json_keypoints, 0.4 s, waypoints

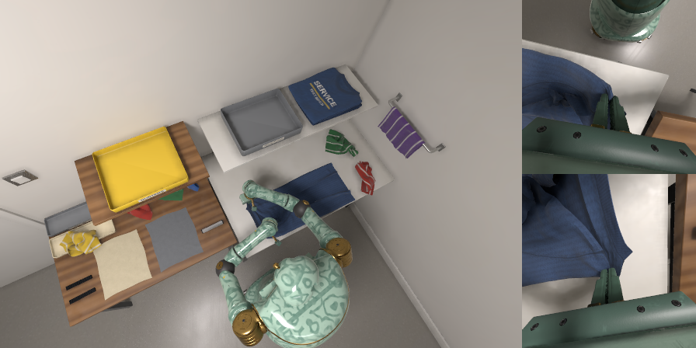R 575 -120 830, 0 0 -100, 15 99 1, 2. L 367 -80 828, 1 0 -100, 15 99 0, 6. Base. Camera 216 199 2344, 28 -29 -92, -59 -81 7
{"right": {"points": [574.5, -120.6, 949.6, 573.4, -130.8, 829.5, 576.6, -109.2, 829.6]}, "left": {"points": [366.0, -79.4, 948.3, 368.7, -66.9, 828.3, 364.7, -92.8, 828.3]}, "base": [0.0, 0.0, 0.000]}

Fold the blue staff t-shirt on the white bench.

{"right": {"points": [572.8, -134.0, 991.6, 571.3, -144.3, 871.5, 574.6, -122.8, 871.6]}, "left": {"points": [363.7, -93.4, 990.7, 366.1, -80.2, 870.7, 361.9, -107.4, 870.8]}}
